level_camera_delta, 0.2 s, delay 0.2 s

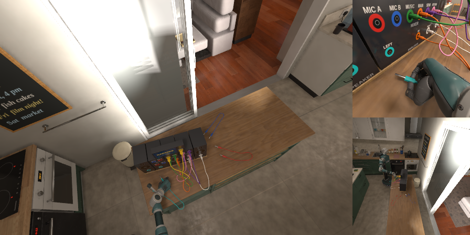R -302 1357 253, -33 83 45, 81 0 59, 2, tips 18 34 106, 18 57 108, 7 45 63, -10 42 56, -22 41 51. Base. Camera 2213, -12 84 53, 99 14 0

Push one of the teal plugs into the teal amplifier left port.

R503468502493521497498t500506497i501493496m500500499r499501499l500501499 B500500500
